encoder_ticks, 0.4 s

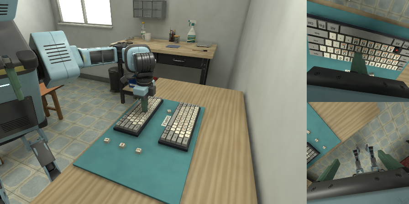R joints 146 8 -74 99 -63 104 -82, 363 24 263, 0 0 -100, 0 -100 0, 110. L joints -27 81 65 124 89 -97 -131, 349 478 49, 0 1 -100, -39 92 1, 0. Torso joints 329. Base. Camera 812 57 441, -61 62 -50, 71 71 2
3713,2140,1206,3176,1336,3229,1114,110,1745,2970,2787,3461,3059,940,559,0,329,0,0,2048

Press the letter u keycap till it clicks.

3714,2141,1207,3178,1337,3230,1115,110,1767,2975,2802,3459,3084,906,564,0,328,0,0,2048
